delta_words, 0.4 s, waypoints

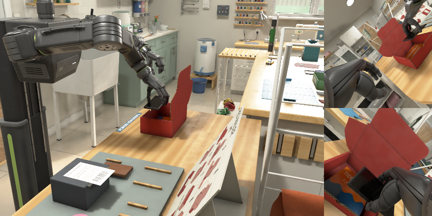R -15 405 1193, -1 100 0, 94 1 -34, 61, tips 13 5 105, 17 78 107, 3 78 105, -11 78 102, -23 77 91. L -21 357 1521, 23 95 -19, -78 30 55, 28, tips 12 -19 104, 20 -60 105, 5 -60 105, -8 -33 56, -18 -32 50. Base. Camera 535, 1 34 94, 100 -2 0

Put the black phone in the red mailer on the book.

R right 17 down 9 away 48 tipaway 0 close 15t500527496i500490501m501490499r501493500l500500500 L right 0 tipaway 0 close 1t500500500i500501500m500501500r500500500l500500499 B500500500
